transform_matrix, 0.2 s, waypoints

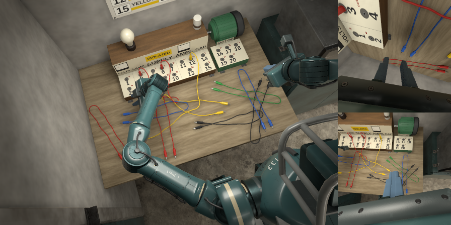R 400 -41 1260, 53 8 -84, 26 -96 8, 0. L 571 418 975, 21 54 -81, -98 12 -17, 28. Base. Camera 80 329 2051, 34 -3 -94, -30 -95 -8
right matrix: 0.804 0.260 0.534 0.400 0.259 -0.963 0.079 -0.041 0.535 0.075 -0.842 1.260; gripper: 0.000
left matrix: -0.001 -0.978 0.207 0.571 -0.832 0.116 0.542 0.418 -0.555 -0.172 -0.814 0.975; gripper: 0.028
base: 0.000 0.000 0.000

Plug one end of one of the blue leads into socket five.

right matrix: 0.804 0.261 0.534 0.400 0.260 -0.963 0.079 -0.041 0.535 0.075 -0.842 1.260
left matrix: -0.153 -0.979 0.134 0.564 -0.760 0.203 0.618 0.450 -0.632 -0.007 -0.775 0.937
